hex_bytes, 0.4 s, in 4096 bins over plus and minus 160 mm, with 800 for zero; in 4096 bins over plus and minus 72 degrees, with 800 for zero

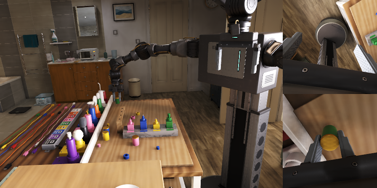R -217 522 1529, 0 100 0, 98 0 -20, 33. L 323 147 715, 0 100 0, -72 0 69, 110. Base. Camera 580, -2 30 95, 100 5 0

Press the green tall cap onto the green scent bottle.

4DEB306C18028056ABFF6800800800800800800000800800800
